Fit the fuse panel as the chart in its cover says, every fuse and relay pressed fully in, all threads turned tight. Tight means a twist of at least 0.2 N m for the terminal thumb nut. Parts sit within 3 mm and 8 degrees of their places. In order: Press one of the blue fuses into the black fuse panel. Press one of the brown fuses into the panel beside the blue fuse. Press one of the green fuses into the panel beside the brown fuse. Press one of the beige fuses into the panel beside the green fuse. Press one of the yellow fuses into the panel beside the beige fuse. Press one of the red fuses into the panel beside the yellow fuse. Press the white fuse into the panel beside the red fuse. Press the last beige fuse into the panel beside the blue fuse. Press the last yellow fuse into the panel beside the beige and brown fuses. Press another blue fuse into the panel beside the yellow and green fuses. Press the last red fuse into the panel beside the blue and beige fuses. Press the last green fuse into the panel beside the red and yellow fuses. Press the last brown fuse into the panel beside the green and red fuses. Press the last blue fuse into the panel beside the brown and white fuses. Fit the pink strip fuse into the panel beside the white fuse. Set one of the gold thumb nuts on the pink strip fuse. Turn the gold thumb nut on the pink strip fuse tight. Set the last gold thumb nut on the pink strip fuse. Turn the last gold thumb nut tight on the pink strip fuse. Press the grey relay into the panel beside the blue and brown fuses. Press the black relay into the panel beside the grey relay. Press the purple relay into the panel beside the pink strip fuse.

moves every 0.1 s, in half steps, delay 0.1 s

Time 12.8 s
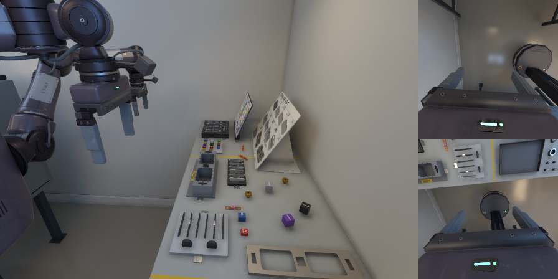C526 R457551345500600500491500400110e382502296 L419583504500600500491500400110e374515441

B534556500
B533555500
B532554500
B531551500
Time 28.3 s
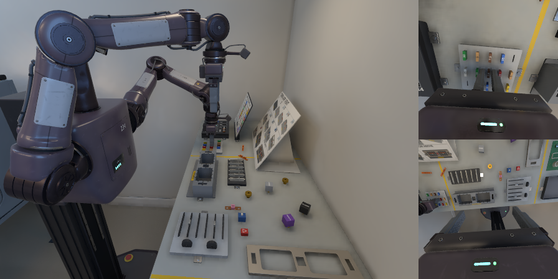C526 R504551408500600500491500400110e428502359 L502633499500600500491500400014e434533515

hold
hold
hold
hold
L499488499
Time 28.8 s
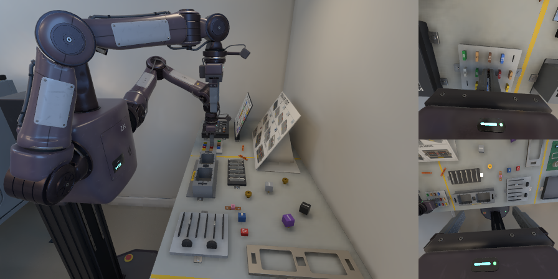C526 R504551408500600500491500400110e428502359 L502633499500600500491500400004e434533515

L499472499e494484491
L499454507
L500440520
L504446544
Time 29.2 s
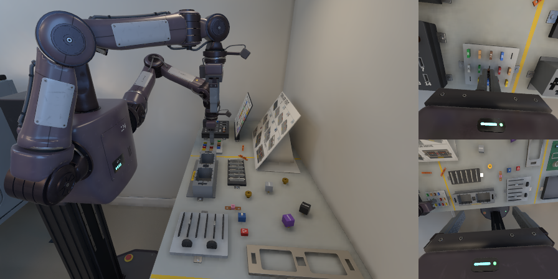C526 R504551408500600500491500400110e428502359 L502626500500600500491500400004e433530514

L507472575
L511494596
L511500602
L511498599
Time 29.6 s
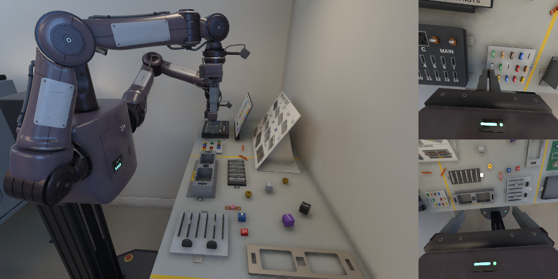C526 R504551408500600500491500400110e428502359 L504621518500600500491500400004e431528513

L509498598e531502492
L509498598e538504490
L511496599e545512492
L511498599e554520492
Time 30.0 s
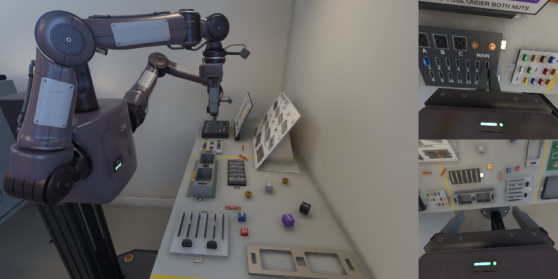C526 R504551408500600500491500400110e428502359 L507621540500600500491500400004e437529512

L511498599e559526489
L511498596
L511498591
L507504572
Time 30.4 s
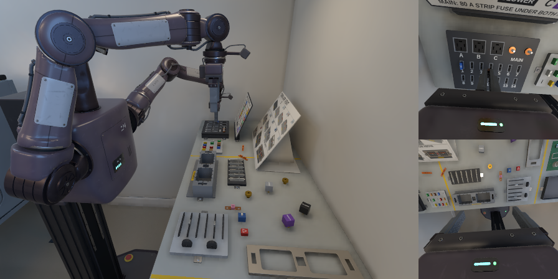C526 R504551408500600500491500400110e428501359 L510621562500600500491499400004e449534509

L503516542
L499520518
hold
hold
